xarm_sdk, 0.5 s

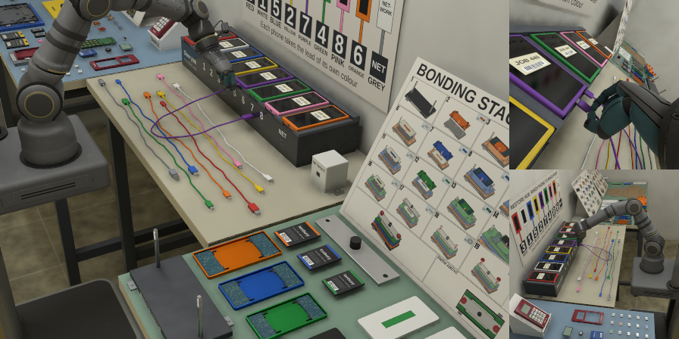R 528 -48 83, 19 0 -98, 0 -100 0, 0, tips 14 32 91, 16 44 92, 5 38 53. Base. Camera -147 -1418 802, 41 74 -54, 88 -47 2
arm.set_servo_cartesian([528.5, -47.6, 83.5, 179.8, -11.2, 0.1])
arm.set_gripper_position(0)
arm.move_thumb(14.5, 32.2, 90.6)
arm.move_index(16.2, 44.3, 91.7)
arm.move_middle(5.4, 37.8, 52.9)
base.move(0.0, 0.0, 0.0)

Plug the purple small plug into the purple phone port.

arm.set_servo_cartesian([535.3, -46.4, 85.8, 179.8, -11.3, 0.2])
arm.set_gripper_position(3)
arm.move_thumb(18.4, 53.2, 75.6)
arm.move_index(20.2, 25.3, 76.7)
base.move(0.0, 0.2, 0.0)
